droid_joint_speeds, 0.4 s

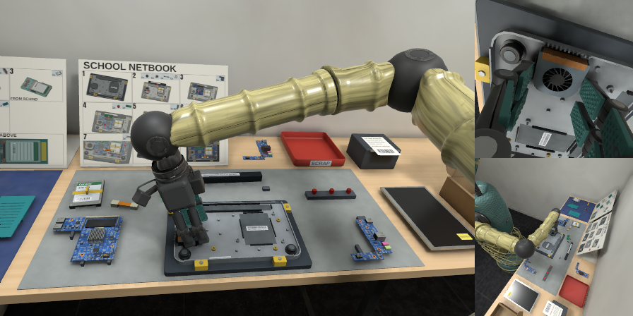R joints 101 18 75 104 -81 -94 8, 635 47 45, -6 -30 -95, 97 -23 1, 54. Torso joints 542. Camera 135 186 540, 78 -35 -52, -36 -93 8

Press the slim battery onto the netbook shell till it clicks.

[0.04, 0.03, 0.05, 0.02, 0.02, -0.01, 0.00, 0.52, 0.006]
